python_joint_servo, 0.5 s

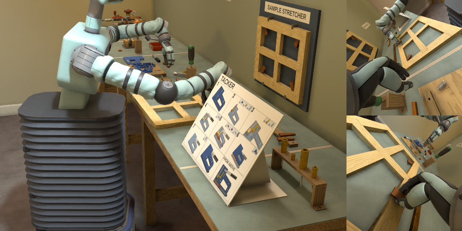R joints 77 29 -45 64 126 -99 -36, 573 -26 33, -1 2 -100, -31 95 2, 16, tips 13 24 104, 17 53 105, 4 52 105. L joints 3 82 21 121 131 -83 -8, 408 339 123, 0 0 -100, -50 87 -1, 13, tips 13 -26 105, 18 -52 105, 4 -52 105. Torso joints 154. Base. Camera 374 -1782 693, 3 93 -37, 100 -3 0
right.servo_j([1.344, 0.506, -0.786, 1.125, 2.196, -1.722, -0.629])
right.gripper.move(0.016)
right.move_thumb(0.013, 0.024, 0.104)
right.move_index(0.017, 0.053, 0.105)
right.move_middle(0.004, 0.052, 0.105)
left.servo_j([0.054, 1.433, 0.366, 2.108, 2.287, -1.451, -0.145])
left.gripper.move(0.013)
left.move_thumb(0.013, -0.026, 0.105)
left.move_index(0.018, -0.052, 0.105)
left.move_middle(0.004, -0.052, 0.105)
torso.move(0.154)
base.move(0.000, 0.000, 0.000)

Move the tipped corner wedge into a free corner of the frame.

right.servo_j([1.324, 0.528, -0.786, 1.179, 2.193, -1.713, -0.608])
right.gripper.move(0.000)
right.move_thumb(0.014, 0.032, 0.102)
right.move_index(0.017, 0.048, 0.104)
right.move_middle(0.004, 0.050, 0.104)
left.servo_j([0.054, 1.433, 0.367, 2.109, 2.287, -1.451, -0.144])
left.move_thumb(0.012, -0.026, 0.104)
